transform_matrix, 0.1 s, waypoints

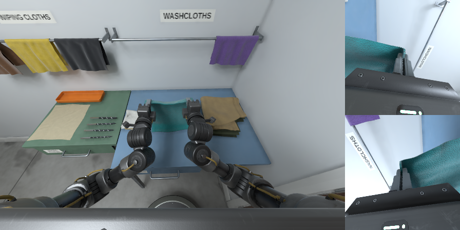R 581 -78 1050, 98 11 -16, -17 1 -99, 4. L 571 117 1049, 100 -4 -6, 6 0 100, 3. Base. Head 0 50. Camera 126 1 1487, 64 0 -77, 0 -100 0
right matrix: 0.110 -0.167 0.980 0.581 -0.993 0.013 0.114 -0.078 -0.032 -0.986 -0.165 1.050; gripper: 0.004
left matrix: 0.040 0.065 0.997 0.571 0.999 0.001 -0.041 0.117 -0.004 0.998 -0.065 1.049; gripper: 0.003
base: 0.000 0.000 0.000
head: 0.001 0.881

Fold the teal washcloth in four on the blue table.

right matrix: 0.107 -0.244 0.964 0.604 -0.994 -0.005 0.109 -0.077 -0.021 -0.970 -0.243 1.033; gripper: 0.005
left matrix: 0.035 0.093 0.995 0.595 0.999 0.001 -0.036 0.118 -0.004 0.996 -0.093 1.032; gripper: 0.000
head: 0.010 0.875
